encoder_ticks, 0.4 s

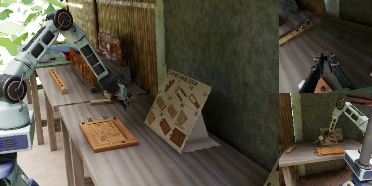R joints -39 45 -13 108 -57 -37 -143, 541 418 81, 37 68 -63, 88 -48 0, 13. Torso joints 365. Base. Camera 255 -1573 686, 18 95 -26, 98 -20 -5
1600,2561,1903,3280,1404,1632,423,13,365,0,0,2048

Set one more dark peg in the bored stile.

1674,2518,1855,3399,1377,1541,362,7,365,0,0,2048
